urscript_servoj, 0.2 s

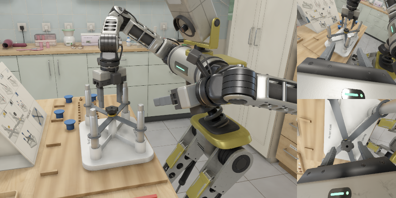R joints 125 12 -110 99 -58 76 140, 381 3 172, 1 -1 -100, -89 -45 0, 68. L joints 89 120 -72 130 -22 67 -63, 267 279 274, 34 -85 -40, -93 -37 0, 68. Torso joints 327. Base. Camera 507 854 507, -28 -89 -35, -96 30 2
servoj([2.1763, 0.2062, -1.9200, 1.7215, -1.0074, 1.3214, 2.4377]) # right
rq_move(98) # right
servoj([1.5584, 2.0935, -1.2527, 2.2616, -0.3799, 1.1661, -1.0925]) # left
rq_move(98) # left
set_torso([0.327])
set_base([0.000, 0.000, 0.0000])

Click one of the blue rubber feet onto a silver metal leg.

servoj([2.2246, 0.2306, -1.9008, 1.6563, -0.9696, 1.4319, 2.3750]) # right
set_base([0.000, 0.000, -0.0002])
